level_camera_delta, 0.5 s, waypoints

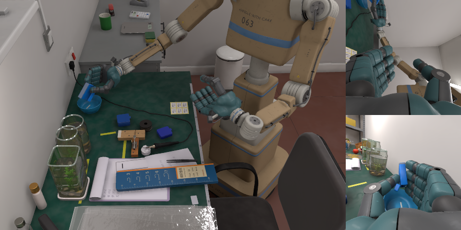R -404 941 1318, -57 -6 -82, -79 -25 57, 12, tips 0 -21 178, 43 16 183, 14 16 183, -14 16 183, -43 16 183. L 130 794 1108, -63 -15 76, 7 -99 -13, 56, tips 0 42 181, 43 -39 183, 14 -39 183, -14 -39 183, -43 -39 183. Camera 1075, 0 65 76, 100 0 0

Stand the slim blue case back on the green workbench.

R504472500501497504488t500515495i500491496m500489496r500489496l500491496 L490502495485503511501t500500500i500500500r500499500
